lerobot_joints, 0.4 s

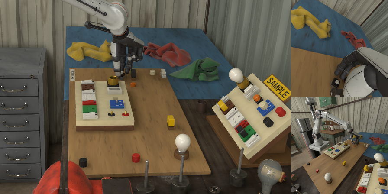R joints -2 24 93 27 48 -82, 701 136 49, 0 0 -100, 69 73 0, 38, tips 21 37 177, 33 96 178, 9 96 178, -14 57 94, -31 56 84. Torso joints 329. Base. Camera 56 -1556 755, 37 83 -41, 92 -38 6
{"j1.pos": -2.4, "j2.pos": 24.5, "j3.pos": 93.0, "j4.pos": 26.9, "j5.pos": 48.1, "j6.pos": -82.2, "grip.pos": 28, "thumb_x.pos": 21.1, "thumb_y.pos": 36.9, "thumb_z.pos": 176.5, "index_x.pos": 33.4, "index_y.pos": 95.8, "index_z.pos": 178.4, "middle_x.pos": 8.8, "middle_y.pos": 95.9, "middle_z.pos": 178.0, "ring_x.pos": -14.0, "ring_y.pos": 56.7, "ring_z.pos": 94.0, "little_x.pos": -30.5, "little_y.pos": 55.6, "little_z.pos": 84.4, "t1.pos": 329.4, "forward.pos": 0.0, "left.pos": 0.0, "turn_left.pos": 0.0}

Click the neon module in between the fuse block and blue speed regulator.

{"j1.pos": -2.4, "j2.pos": 24.8, "j3.pos": 93.6, "j4.pos": 28.0, "j5.pos": 47.2, "j6.pos": -82.9, "grip.pos": 28, "thumb_x.pos": 21.3, "thumb_y.pos": 36.9, "thumb_z.pos": 176.5, "index_x.pos": 33.4, "index_y.pos": 96.1, "index_z.pos": 178.5, "middle_x.pos": 8.8, "middle_y.pos": 96.0, "middle_z.pos": 178.0, "ring_x.pos": -14.0, "ring_y.pos": 56.7, "ring_z.pos": 94.0, "little_x.pos": -29.9, "little_y.pos": 55.8, "little_z.pos": 84.1, "t1.pos": 329.4, "forward.pos": 0.1, "left.pos": -0.2, "turn_left.pos": 0.0}
